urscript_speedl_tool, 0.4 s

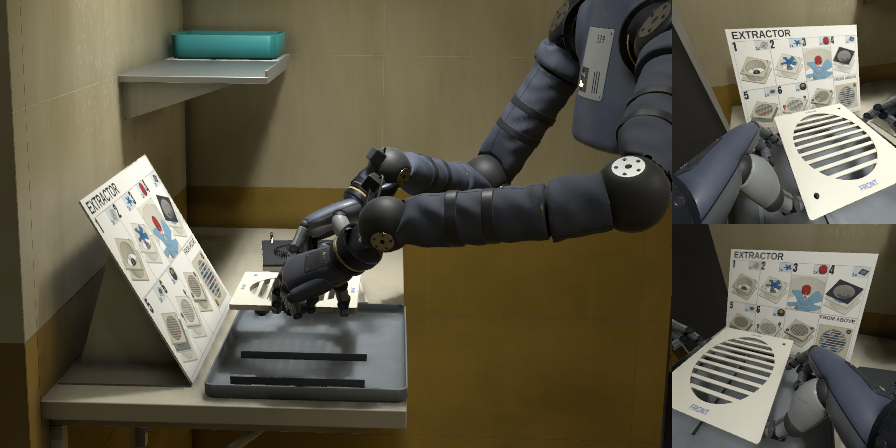R -23 461 1750, -5 82 -57, -100 -1 7, 57, tips 12 -2 124, 14 95 126, 6 44 72, -10 40 64, -21 39 58. L -34 460 1549, 1 82 57, 100 1 -4, 54, tips 12 0 125, 13 -95 125, 6 -44 73, -10 -40 65, -22 -39 58. Camera 563, 0 21 98, 100 -1 0

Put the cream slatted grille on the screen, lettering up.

speedl(in_tool([-0.111, 0.025, -0.151, 0.03, 0.00, -0.04]), a=5) # right
rq_move(106) # right
set_thumb([0.000, 0.000, 0.000]) # right
set_index([0.000, 0.000, 0.000]) # right
set_middle([0.000, 0.000, 0.000]) # right
set_ring([0.000, 0.000, 0.000]) # right
set_little([0.000, 0.000, 0.000]) # right
speedl(in_tool([0.180, -0.009, 0.055, 0.03, -0.01, -0.05]), a=5) # left
rq_move(111) # left
set_thumb([0.000, 0.000, 0.000]) # left
set_index([0.000, 0.000, 0.000]) # left
set_middle([0.000, 0.000, 0.000]) # left
set_ring([0.000, 0.000, 0.000]) # left
set_little([0.000, 0.000, 0.000]) # left
